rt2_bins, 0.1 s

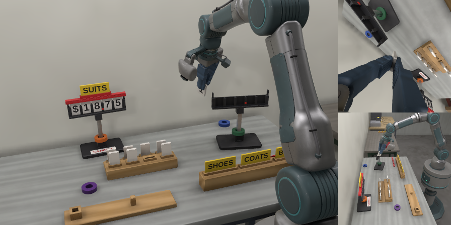R 664 -155 282, 36 -8 -93, -20 97 -16, 6. Base. Camera -397 604 747, 79 -46 -40, -52 -86 -4

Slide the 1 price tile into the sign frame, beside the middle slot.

0 127 120 131 125 137 143 255 128 128 128
